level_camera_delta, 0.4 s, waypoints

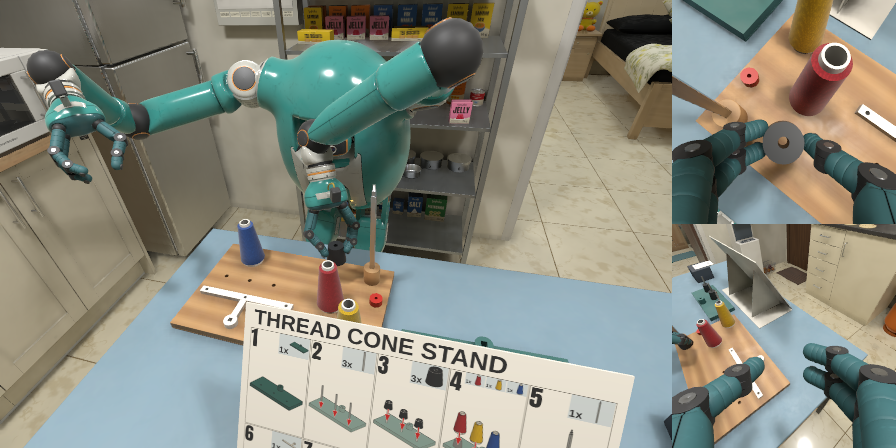R -426 281 564, 51 53 -67, -79 0 -61, 34, tips 0 -26 146, 12 25 147, -12 25 147. L -22 502 584, 14 87 -47, -95 -1 -31, 30, tips 0 24 145, 12 -22 146, -12 -23 147. Base. Camera 1409, -2 60 80, 100 4 0

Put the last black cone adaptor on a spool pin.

R500501500500500500500t500500500i500500500m500500500 L501387432500513500485t500491497i500506499m500508498
